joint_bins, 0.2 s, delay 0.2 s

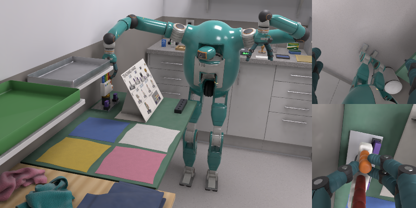R joints 81 99 -86 79 -73 74 73, 419 -592 178, 0 -1 -100, -24 97 -1, 10, tips 0 -15 145, 12 14 147, -12 12 146. L joints 79 88 -34 123 -66 109 0, 340 296 353, 0 0 -100, 50 -87 0, 126, tips 0 75 145, 12 -74 147, -12 -74 147. Torso joints 469. Base. Camera 2300 161 776, -91 -22 -36, -24 97 3

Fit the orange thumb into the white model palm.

127 127 128 128 128 126 128 0 128 128 128 128 128 128 128 128 128 128 128 128 128 128 128 128 255 128 128 128 128 128 128 128 128 128 128 128 128 128
